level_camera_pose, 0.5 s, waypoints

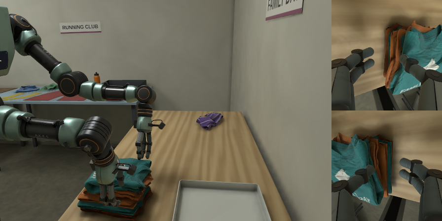R -157 441 672, 9 92 39, -20 40 -90, 46, tips 0 -32 146, 12 31 146, -12 31 147. L -103 441 914, -8 92 -37, -20 -38 -90, 46, tips 0 32 146, 12 -31 147, -12 -31 147. Base. Camera 565, -1 28 96, 100 3 0
R461610418509592539480540410046t500500500i500500500m500500500 L474610479492592463480462410046t500500500i500500500m500500500 B500500500

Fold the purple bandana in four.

R453588413509592538539532414046 L469588487491592462428468438046
